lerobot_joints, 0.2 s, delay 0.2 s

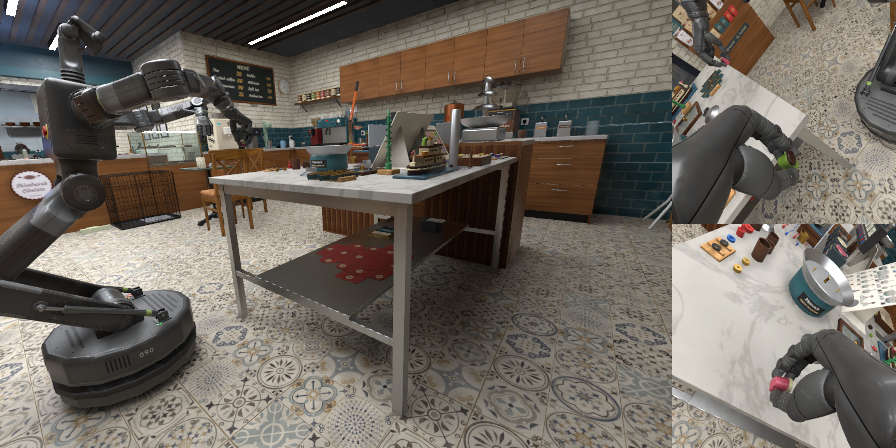R joints 119 75 -102 118 73 -69 47, 482 -330 954, 0 0 -100, 100 0 0, 9, tips 15 35 124, 24 59 125, 6 59 125, -10 43 56, -22 42 51. L joints 98 30 -73 63 119 -97 -73, 548 142 976, 0 0 -100, 37 93 0, 10, tips 14 -32 125, 25 -55 126, 7 -58 125, -10 -42 56, -22 -41 52. Torso joints 209. Base. Camera -214 -1437 934, 72 63 -27, 65 -76 -4
{"right_j1.pos": 119.2, "right_j2.pos": 75.3, "right_j3.pos": -102.0, "right_j4.pos": 118.4, "right_j5.pos": 72.8, "right_j6.pos": -69.0, "right_j7.pos": 46.8, "right_grip.pos": 10, "right_thumb_x.pos": 14.8, "right_thumb_y.pos": 34.5, "right_thumb_z.pos": 124.4, "right_index_x.pos": 23.8, "right_index_y.pos": 59.3, "right_index_z.pos": 125.3, "right_middle_x.pos": 6.2, "right_middle_y.pos": 58.7, "right_middle_z.pos": 125.2, "right_ring_x.pos": -10.2, "right_ring_y.pos": 42.9, "right_ring_z.pos": 56.0, "right_little_x.pos": -22.0, "right_little_y.pos": 41.9, "right_little_z.pos": 50.8, "left_j1.pos": 98.3, "left_j2.pos": 29.8, "left_j3.pos": -73.4, "left_j4.pos": 62.5, "left_j5.pos": 119.1, "left_j6.pos": -96.6, "left_j7.pos": -72.8, "left_grip.pos": 10, "left_thumb_x.pos": 14.5, "left_thumb_y.pos": -31.9, "left_thumb_z.pos": 124.6, "left_index_x.pos": 24.8, "left_index_y.pos": -55.5, "left_index_z.pos": 126.3, "left_middle_x.pos": 6.5, "left_middle_y.pos": -58.1, "left_middle_z.pos": 125.4, "left_ring_x.pos": -9.7, "left_ring_y.pos": -42.3, "left_ring_z.pos": 56.4, "left_little_x.pos": -21.8, "left_little_y.pos": -41.2, "left_little_z.pos": 51.7, "t1.pos": 209.0, "forward.pos": 0.0, "left.pos": 0.0, "turn_left.pos": 0.0}

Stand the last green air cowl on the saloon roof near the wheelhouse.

{"right_j1.pos": 119.2, "right_j2.pos": 75.4, "right_j3.pos": -102.0, "right_j4.pos": 118.4, "right_j5.pos": 72.9, "right_j6.pos": -69.0, "right_j7.pos": 46.8, "right_grip.pos": 0, "right_thumb_x.pos": 17.6, "right_thumb_y.pos": 46.5, "right_thumb_z.pos": 120.5, "right_index_x.pos": 22.1, "right_index_y.pos": 50.5, "right_index_z.pos": 122.4, "right_middle_x.pos": 6.1, "right_middle_y.pos": 55.3, "right_middle_z.pos": 123.7, "right_ring_x.pos": -10.6, "right_ring_y.pos": 42.4, "right_ring_z.pos": 55.8, "right_little_x.pos": -21.5, "right_little_y.pos": 41.5, "right_little_z.pos": 51.1, "left_j1.pos": 98.3, "left_j2.pos": 29.9, "left_j3.pos": -73.4, "left_j4.pos": 62.7, "left_j5.pos": 119.1, "left_j6.pos": -96.5, "left_j7.pos": -72.6, "left_grip.pos": 0, "left_thumb_x.pos": 17.5, "left_thumb_y.pos": -41.9, "left_thumb_z.pos": 121.6, "left_index_x.pos": 23.1, "left_index_y.pos": -49.6, "left_index_z.pos": 124.3, "left_middle_x.pos": 6.1, "left_middle_y.pos": -54.7, "left_middle_z.pos": 124.1, "left_ring_x.pos": -9.8, "left_ring_y.pos": -42.4, "left_ring_z.pos": 56.1, "left_little_x.pos": -21.2, "left_little_y.pos": -40.4, "left_little_z.pos": 52.5, "t1.pos": 209.0, "forward.pos": -2.1, "left.pos": -24.6, "turn_left.pos": 0.4}
